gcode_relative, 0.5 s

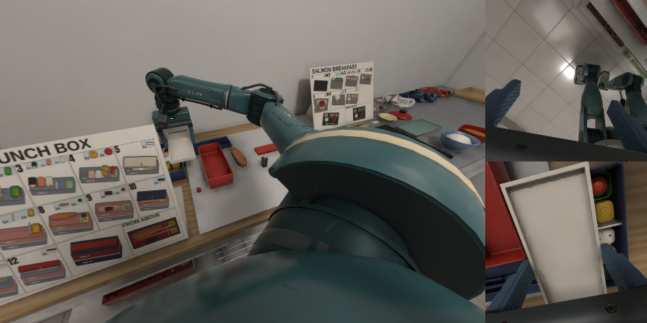R 559 -320 99, 0 1 -100, 52 85 1, 83. L 273 330 223, 0 0 -100, 0 -100 0, 110. Base. Head -53 42. Camera 80 -67 445, 45 -59 -67, -80 -60 0

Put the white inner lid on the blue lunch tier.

T1 G91 G1 X24.0 Y39.8 Z-14.1 A-2.1 B3.1 C0.0 S73.5
